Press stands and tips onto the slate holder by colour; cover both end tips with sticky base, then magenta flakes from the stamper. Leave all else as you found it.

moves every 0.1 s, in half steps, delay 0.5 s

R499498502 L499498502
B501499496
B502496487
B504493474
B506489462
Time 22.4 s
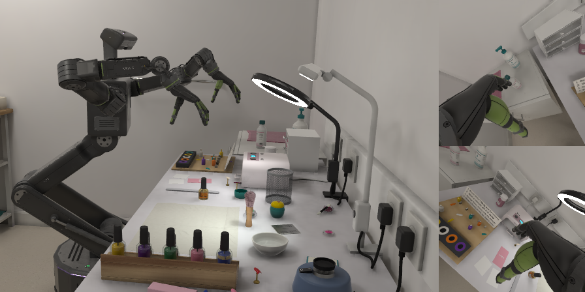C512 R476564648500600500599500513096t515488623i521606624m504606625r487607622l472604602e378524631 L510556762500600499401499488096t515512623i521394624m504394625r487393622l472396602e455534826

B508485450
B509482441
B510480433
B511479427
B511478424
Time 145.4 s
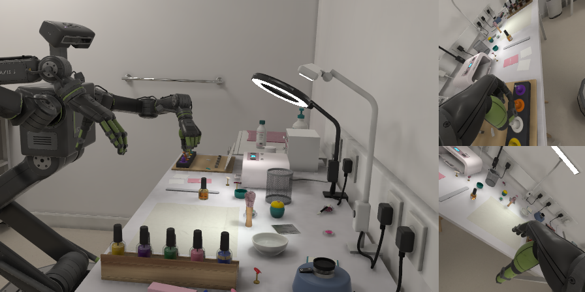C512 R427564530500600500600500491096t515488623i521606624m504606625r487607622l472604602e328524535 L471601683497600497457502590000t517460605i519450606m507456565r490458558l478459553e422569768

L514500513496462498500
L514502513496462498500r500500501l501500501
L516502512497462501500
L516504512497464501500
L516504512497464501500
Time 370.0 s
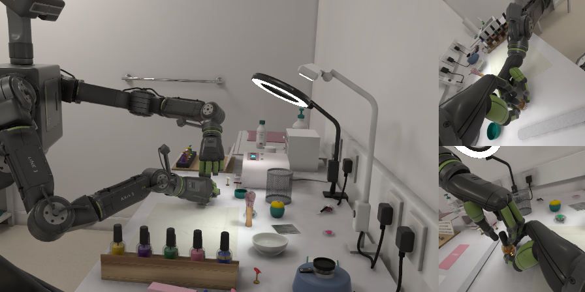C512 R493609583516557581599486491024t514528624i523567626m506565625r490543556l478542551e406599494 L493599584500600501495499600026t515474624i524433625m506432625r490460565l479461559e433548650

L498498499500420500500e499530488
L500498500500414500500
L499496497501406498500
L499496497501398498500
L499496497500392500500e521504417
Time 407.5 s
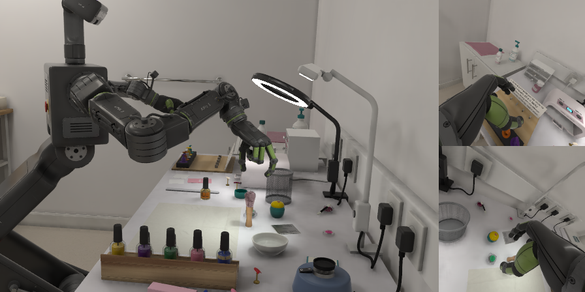C512 R529580549500600500587500450060t515509624i524584625m506584625r490541566l479539560e460552505 L470567692566557451441500419061t515491624i524416626m507416626r490460566l479460559e365544745

R551536500500512500500
R536538500
R522534500
R514530498
R507516499
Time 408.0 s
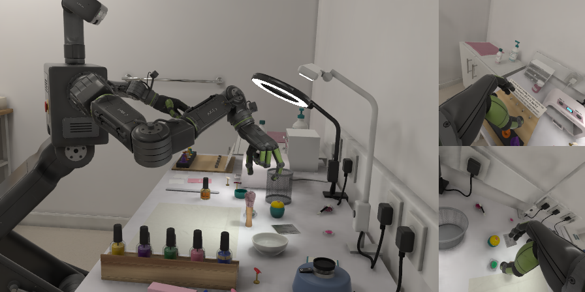C512 R535584549500600500584500445060t515509624i524584625m506584625r490541566l479539560e463557509 L470567692566557451441499419061t515491624i524416626m507416626r490460566l479460559e365544745

R500504500
hold
hold
hold
hold
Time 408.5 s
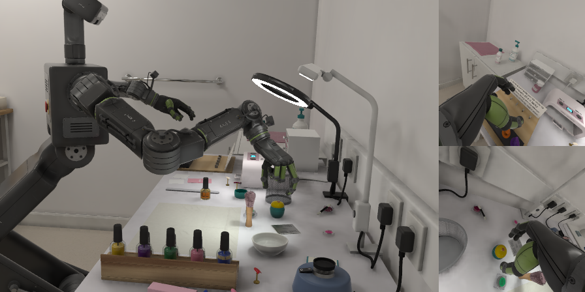C512 R544593549499600500581501441060t515509624i524584625m506584625r490541566l479539560e467562516 L470567692566557451441499419061t515491624i524416626m507416626r490460566l479460559e365544745

hold
hold
hold
R499498502
hold
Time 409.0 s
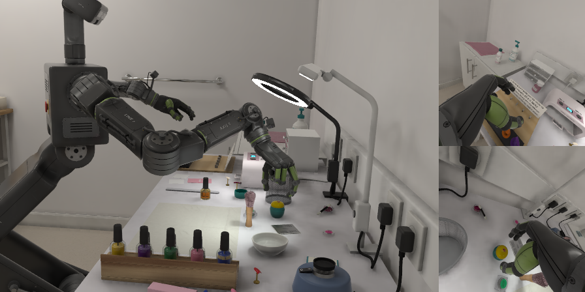C512 R545594549500600500581500441060t515509624i524584625m506584625r490541566l479539560e467562516 L470567692566557451441499419061t515491624i524416626m507416626r490460566l479460559e365544745

hold
hold
R497512501
R498528499
R498538499
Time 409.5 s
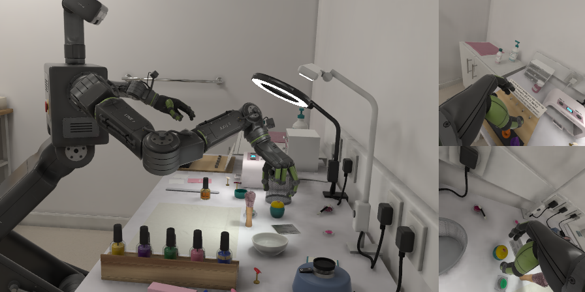C512 R545594549500600500581500441060t515509624i524584625m506584625r490541566l479539560e467563516 L470567692566557451441499419061t515491624i524416626m507416626r490460566l479460559e365544745

R498540499
R498538499
R498530499
R499516502
hold
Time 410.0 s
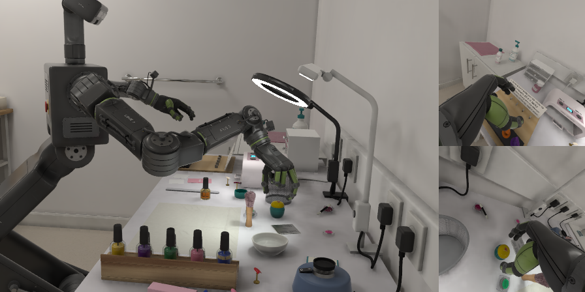C512 R545597549500600500581500441060t515509624i524584625m506584625r490541566l479539560e466564516 L470567692566557451441499419061t515491624i524416626m507416626r490460566l479460559e365544745

hold
R498496499t500506500i500495500m500495500
hold
Rt500506500i500495500m500495500
Rt500505500i500495500m500495500
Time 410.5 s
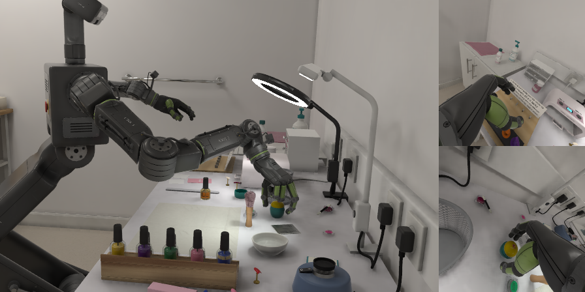C512 R545606549499600500581500441060t515509624i524584625m506584625r490541566l479539560e465566516 L470567692566557451441499419061t515491624i524416626m507416626r490460566l479460559e365544745

Rt500504500i500495500m500495500
Rt500504500i500495500m500495500
Rt500503500i500494500m500495500
Rt500504500i500494500m500495500
Ri500494500m500495500
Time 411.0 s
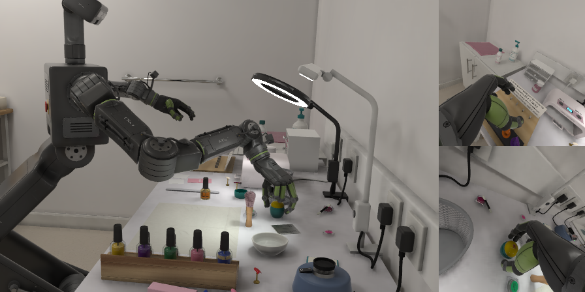C512 R545606549500600500581500441050t515514624i524579625m506580625r490541566l479539560e465566516 L470567692566557451441499419061t515491624i524416626m507416626r490460566l479460559e365544745

Rt499500500i500499500m500499500
Rt500508499i499496499m500497499r500500499l500501499
Rt501517496i499493498m500493497r500500497l500500497
Rt502523494i498490497m499490496
Rt502521495r500500497l501500497
